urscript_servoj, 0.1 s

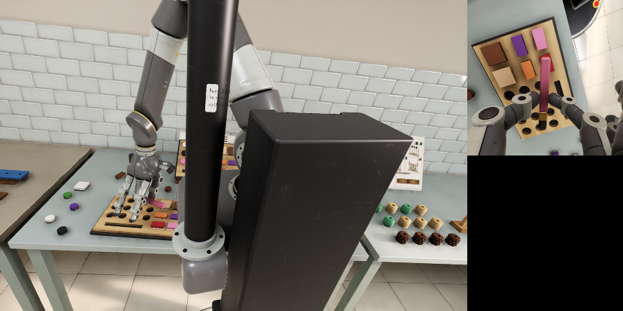R joints -32 33 10 129 -15 23 -101, 346 275 132, -5 2 -100, -82 56 5, 11, tips 0 -20 176, 30 110 167, 0 14 178, -30 110 168. Torso joints 880. Base. Camera -347 206 689, 84 -27 -48, -24 -96 11
servoj([-0.5669, 0.5790, 0.1810, 2.2539, -0.2583, 0.3952, -1.7714])
rq_move(237)
set_thumb([0.000, -0.020, 0.176])
set_index([0.030, 0.110, 0.167])
set_middle([0.000, 0.014, 0.178])
set_ring([-0.030, 0.110, 0.168])
set_torso([0.880])
set_base([0.000, 0.000, 0.0000])

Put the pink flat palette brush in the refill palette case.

servoj([-0.6423, 0.6675, 0.2167, 2.1405, -0.3443, 0.4311, -1.8286])
rq_move(255)
set_thumb([0.000, -0.018, 0.176])
set_middle([0.000, 0.009, 0.177])
set_base([0.000, 0.000, -0.0001])
